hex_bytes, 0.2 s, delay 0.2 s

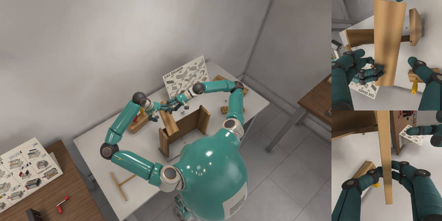R -8 1064 801, -81 51 -29, -48 -86 -16, 8, tips 0 -12 144, 12 12 146, -12 12 146. L -34 1016 722, 47 87 17, -81 50 -30, 83, tips 0 51 145, 12 -49 146, -12 -49 146. Base. Camera 1403, -1 80 60, 100 2 0

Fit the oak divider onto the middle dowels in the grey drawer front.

800800800800800800FFF80080080080080080080080080080080080080080080057B8008008008008008008008008007F08017F6
